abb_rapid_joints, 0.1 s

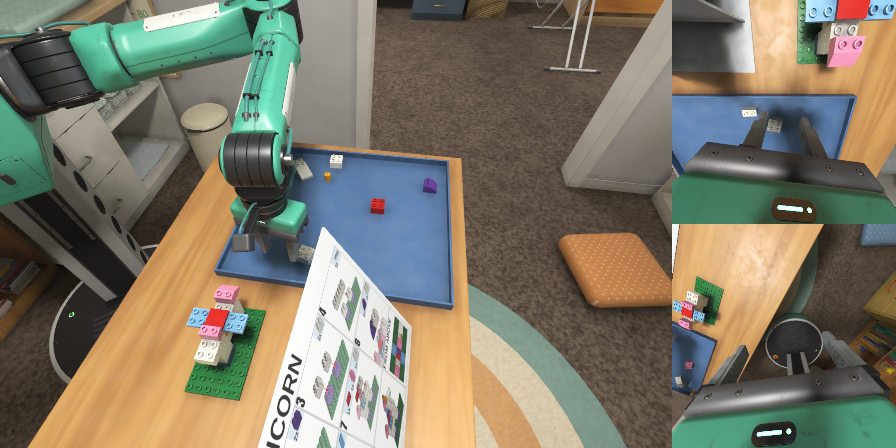R joints 114 16 -88 95 -66 96 -99, 498 10 1102, 0 0 -100, 0 -100 0, 110. L joints 112 77 -117 109 93 -85 -19, 491 459 895, -1 1 -100, -76 -65 0, 45. Torso joints 542. Base. Camera 865 385 1398, -57 29 -77, 49 87 -3
T_ROB_R: MoveAbsJ [113.8,15.9,-88.2,95.0,-66.2,96.4,-99.3], vmax, fine, tool0;
T_ROB_R: g_MoveTo 110.0;
T_ROB_L: MoveAbsJ [112.4,77.1,-116.6,109.2,93.5,-84.8,-19.0], vmax, fine, tool0;
T_ROB_L: g_MoveTo 45.1;
Set_torso [542.4];
Set_base [0.0,0.0,0.0];

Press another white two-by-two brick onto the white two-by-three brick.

T_ROB_R: MoveAbsJ [113.7,16.0,-88.3,95.0,-66.3,96.4,-99.3], vmax, fine, tool0;
T_ROB_L: MoveAbsJ [109.9,82.7,-117.3,108.7,90.1,-82.9,-27.4], vmax, fine, tool0;
